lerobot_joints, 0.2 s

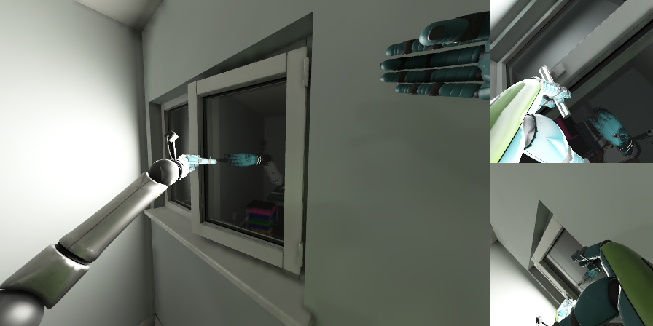R joints 42 119 22 125 90 -29 134, 311 -213 1630, 52 85 10, 79 -53 31, 96, tips 15 -12 123, 21 106 124, 4 106 125, -13 107 122, -28 104 102. L joints 92 19 -51 65 -152 43 -59, 808 82 1476, 66 -76 0, -75 -65 -7, 96, tips 15 12 123, 21 -106 124, 4 -107 125, -13 -107 122, -28 -104 102. Camera 141 -9 1517, 99 -10 -8, -10 -99 0
{"right_j1.pos": 42.3, "right_j2.pos": 118.5, "right_j3.pos": 22.5, "right_j4.pos": 125.5, "right_j5.pos": 89.9, "right_j6.pos": -29.2, "right_j7.pos": 134.3, "right_grip.pos": 100, "right_thumb_x.pos": 14.9, "right_thumb_y.pos": -12.0, "right_thumb_z.pos": 123.1, "right_index_x.pos": 21.1, "right_index_y.pos": 105.6, "right_index_z.pos": 124.2, "right_middle_x.pos": 3.9, "right_middle_y.pos": 106.3, "right_middle_z.pos": 125.3, "right_ring_x.pos": -12.6, "right_ring_y.pos": 106.7, "right_ring_z.pos": 121.6, "right_little_x.pos": -28.1, "right_little_y.pos": 104.4, "right_little_z.pos": 102.2, "left_j1.pos": 91.9, "left_j2.pos": 18.8, "left_j3.pos": -50.8, "left_j4.pos": 64.6, "left_j5.pos": -152.1, "left_j6.pos": 42.9, "left_j7.pos": -59.1, "left_grip.pos": 100, "left_thumb_x.pos": 15.0, "left_thumb_y.pos": 12.0, "left_thumb_z.pos": 123.1, "left_index_x.pos": 21.1, "left_index_y.pos": -105.7, "left_index_z.pos": 124.2, "left_middle_x.pos": 4.3, "left_middle_y.pos": -107.1, "left_middle_z.pos": 125.5, "left_ring_x.pos": -12.6, "left_ring_y.pos": -106.8, "left_ring_z.pos": 121.6, "left_little_x.pos": -28.1, "left_little_y.pos": -104.4, "left_little_z.pos": 102.2}

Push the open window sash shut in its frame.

{"right_j1.pos": 42.2, "right_j2.pos": 118.5, "right_j3.pos": 22.5, "right_j4.pos": 125.5, "right_j5.pos": 89.9, "right_j6.pos": -29.2, "right_j7.pos": 134.3, "right_grip.pos": 100, "right_thumb_x.pos": 14.9, "right_thumb_y.pos": -12.0, "right_thumb_z.pos": 123.1, "right_index_x.pos": 21.1, "right_index_y.pos": 105.6, "right_index_z.pos": 124.3, "right_middle_x.pos": 3.9, "right_middle_y.pos": 106.3, "right_middle_z.pos": 125.3, "right_ring_x.pos": -12.6, "right_ring_y.pos": 106.7, "right_ring_z.pos": 121.6, "right_little_x.pos": -28.1, "right_little_y.pos": 104.3, "right_little_z.pos": 102.2, "left_j1.pos": 94.1, "left_j2.pos": 13.3, "left_j3.pos": -51.9, "left_j4.pos": 54.1, "left_j5.pos": -152.1, "left_j6.pos": 38.0, "left_j7.pos": -60.9, "left_grip.pos": 100, "left_thumb_x.pos": 15.0, "left_thumb_y.pos": 11.9, "left_thumb_z.pos": 123.1, "left_index_x.pos": 21.1, "left_index_y.pos": -105.6, "left_index_z.pos": 124.2, "left_middle_x.pos": 2.0, "left_middle_y.pos": -108.2, "left_middle_z.pos": 124.6, "left_ring_x.pos": -12.6, "left_ring_y.pos": -106.9, "left_ring_z.pos": 121.5, "left_little_x.pos": -28.2, "left_little_y.pos": -104.4, "left_little_z.pos": 102.2}
